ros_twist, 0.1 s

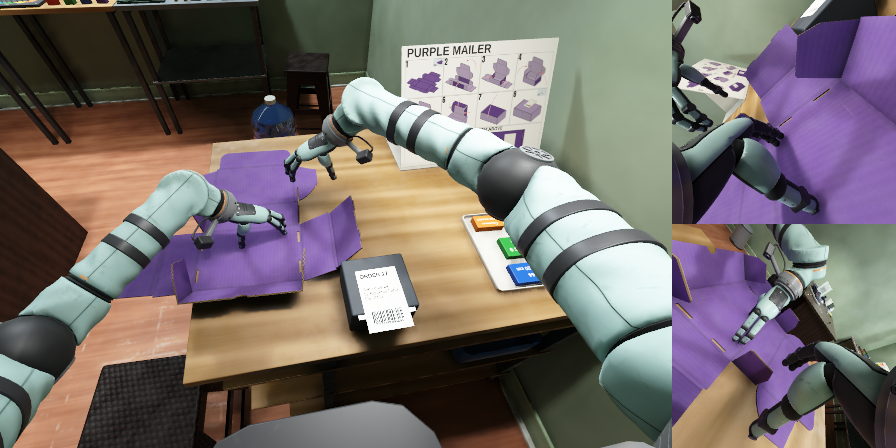R 624 -56 924, 12 0 -99, 11 99 1, 79, tips 13 -8 104, 17 82 105, 3 86 105. L 541 71 834, 1 -3 -100, -25 97 -3, 81, tips 13 7 104, 18 -89 104, 4 -86 106. Base. Head -10 46. Camera 121 -14 1388, 61 -12 -78, -17 -99 2

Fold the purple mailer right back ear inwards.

right_twist: {linear: {x: -0.014, y: 0.020, z: -0.004}, angular: {x: 0.00, y: 0.00, z: 0.00}}
right_gripper: {position: 0.058}
right_thumb: {thumb_x: 0.001, thumb_y: 0.033, thumb_z: -0.003}
right_index: {index_x: 0.000, index_y: -0.038, index_z: -0.002}
right_middle: {middle_x: 0.000, middle_y: -0.022, middle_z: 0.000}
left_twist: {linear: {x: 0.000, y: 0.000, z: 0.000}, angular: {x: 0.00, y: 0.00, z: 0.00}}
left_gripper: {position: 0.067}
left_thumb: {thumb_x: 0.000, thumb_y: 0.000, thumb_z: 0.000}
left_index: {index_x: 0.000, index_y: 0.000, index_z: 0.000}
left_middle: {middle_x: 0.000, middle_y: 0.000, middle_z: 0.000}
cmd_vel: {linear: {x: 0.000, y: 0.000}, angular: {z: 0.00}}
head: {pan: 0.00, tilt: 0.00}
